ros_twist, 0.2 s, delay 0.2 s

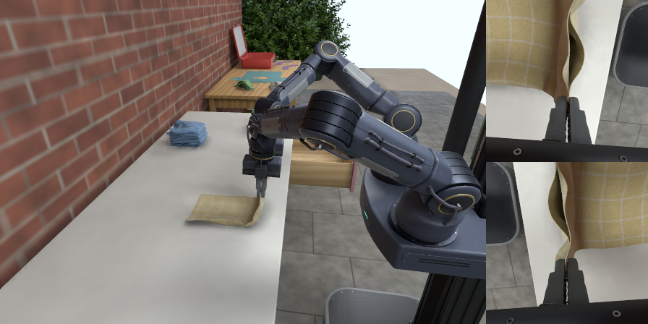R 500 -70 926, 3 2 -100, 100 3 3, 2. L 496 57 922, 4 -1 -100, -100 -2 -4, 2. Base. Camera 378 878 1457, 18 -87 -46, -98 -19 -3

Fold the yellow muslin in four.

right_twist: {linear: {x: 0.000, y: 0.000, z: 0.000}, angular: {x: 0.00, y: 0.00, z: 0.00}}
right_gripper: {position: 0.000}
left_twist: {linear: {x: 0.000, y: 0.000, z: 0.000}, angular: {x: 0.00, y: 0.00, z: 0.00}}
left_gripper: {position: 0.000}
cmd_vel: {linear: {x: 0.036, y: 0.000}, angular: {z: 0.00}}
